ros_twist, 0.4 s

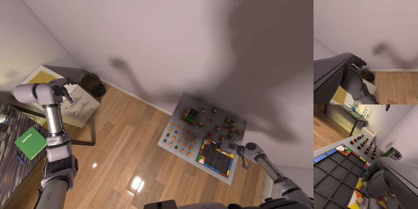R 168 -458 30, 0 2 -100, 61 79 1, 8, tips 15 35 124, 21 58 125, 5 57 125, -12 43 56, -28 41 51. L 593 424 338, 0 0 -100, -100 0 0, 96, tips 15 12 123, 26 -105 124, 5 -106 125, -16 -106 122, -40 -102 103. Base. Camera 215 -8 946, 36 -5 -93, -14 -99 0

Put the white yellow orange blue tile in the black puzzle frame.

right_twist: {linear: {x: 0.004, y: -0.010, z: 0.051}, angular: {x: 0.00, y: 0.00, z: -0.07}}
right_gripper: {position: 0.026}
right_thumb: {thumb_x: 0.000, thumb_y: -0.022, thumb_z: 0.000}
right_index: {index_x: 0.003, index_y: 0.017, index_z: -0.001}
right_middle: {middle_x: 0.000, middle_y: 0.020, middle_z: 0.000}
right_ring: {ring_x: -0.001, ring_y: -0.006, ring_z: 0.018}
right_little: {little_x: 0.000, little_y: -0.003, little_z: 0.010}
left_twist: {linear: {x: 0.000, y: 0.000, z: 0.000}, angular: {x: 0.00, y: 0.00, z: 0.00}}
left_gripper: {position: 0.096}
left_thumb: {thumb_x: 0.000, thumb_y: 0.000, thumb_z: 0.000}
left_index: {index_x: 0.000, index_y: 0.000, index_z: 0.000}
left_middle: {middle_x: 0.000, middle_y: 0.000, middle_z: 0.000}
left_ring: {ring_x: 0.000, ring_y: 0.000, ring_z: 0.000}
left_little: {little_x: 0.000, little_y: 0.000, little_z: 0.000}
cmd_vel: {linear: {x: 0.000, y: 0.000}, angular: {z: 0.000}}
